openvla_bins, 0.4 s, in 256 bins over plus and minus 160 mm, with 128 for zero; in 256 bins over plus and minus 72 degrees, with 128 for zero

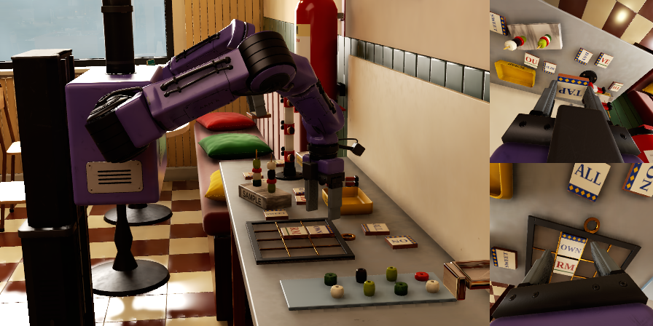R 176 105 1613, 2 97 23, 52 18 -84, 72. L 35 -147 1971, 23 93 29, -27 -23 94, 54. Base. Camera 1296, -2 -97 -23

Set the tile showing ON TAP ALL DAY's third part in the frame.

155 126 131 127 104 123 196 131 149 35 130 132 127 134 128 128 128
